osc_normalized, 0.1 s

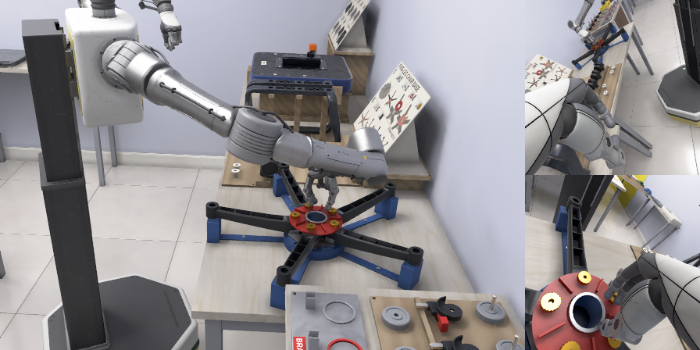R 534 -439 896, 1 0 -100, -47 88 0, 30, tips 15 27 134, 26 73 136, 6 74 135, -11 45 67. L 366 579 1092, 0 0 -100, -17 99 0, 4, tips 17 -36 122, 19 -66 124, 7 -47 80, -11 -43 71. Base. Camera -117 -1516 1620, 36 81 -46, 92 -38 4

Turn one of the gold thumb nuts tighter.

[-0.066, 0.004, -0.002, -0.010, -0.004, 0.296, 0.43, 0.000, 0.000, 0.000, 0.000, 0.000, 0.000, 0.000, 0.000, 0.000, 0.000, -0.009, 0.007, 0.000, 0.000, 0.000, 0.000, 0.000, 0.000, 0.93, 0.000, 0.000, 0.000, 0.000, 0.000, 0.000, 0.000, 0.000, 0.000, 0.000, 0.000, 0.000, 0.000, 0.000, 0.000]
